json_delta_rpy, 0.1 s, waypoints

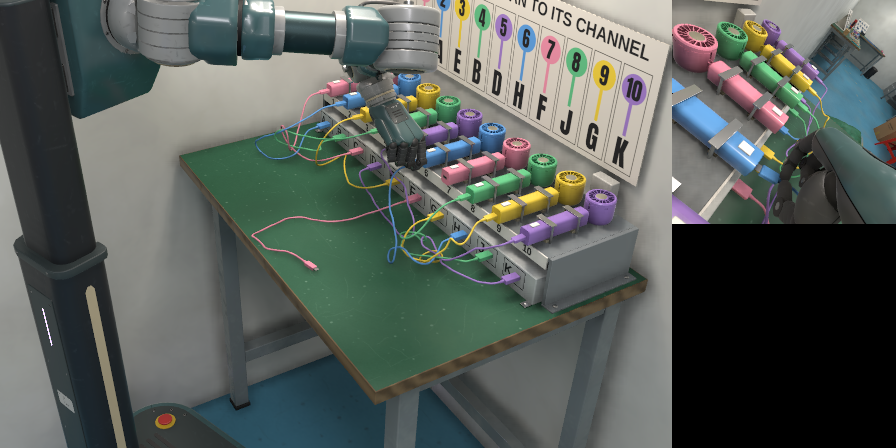R 493 -285 115, 6 0 -100, -24 -97 -1, 0, tips 17 41 107, 20 54 109, 7 45 62, -10 44 55, -22 42 50. Base. Camera -645 -1069 892, 64 54 -55, 65 -76 0

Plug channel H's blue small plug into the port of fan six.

{"arm": {"position": {"x": 3.2, "y": -1.1, "z": -0.7}, "rotation": {"roll": 0.0, "pitch": 0.0, "yaw": -0.1}, "thumb": {"thumb_x": 2.3, "thumb_y": 11.8, "thumb_z": -6.7}, "index": {"index_x": 1.1, "index_y": -9.9, "index_z": -7.1}, "middle": {"middle_x": 0.0, "middle_y": 0.0, "middle_z": 0.8}, "ring": {"ring_x": 0.0, "ring_y": 0.0, "ring_z": 0.9}, "little": {"little_x": 0.5, "little_y": -0.6, "little_z": 0.8}}, "base": {"forward": -0.2, "left": -0.2, "turn_left": 0.0}}
